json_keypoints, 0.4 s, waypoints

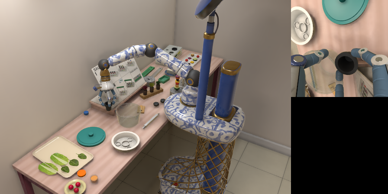R 485 354 1006, -27 26 -93, 70 -61 -37, 56, tips 0 -35 147, 32 18 147, -32 18 147. Base. Camera -552 1539 2074, 45 -71 -55, -84 -54 0
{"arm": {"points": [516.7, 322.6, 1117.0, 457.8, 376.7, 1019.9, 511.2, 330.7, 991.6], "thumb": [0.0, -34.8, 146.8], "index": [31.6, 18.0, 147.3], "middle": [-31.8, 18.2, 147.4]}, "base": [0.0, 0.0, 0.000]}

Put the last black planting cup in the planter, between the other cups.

{"arm": {"points": [488.8, 235.5, 1183.2, 450.1, 301.4, 1085.9, 492.5, 265.0, 1063.0], "thumb": [0.0, -34.3, 146.6], "index": [25.5, 16.2, 145.3], "middle": [-25.5, 16.4, 145.4]}}
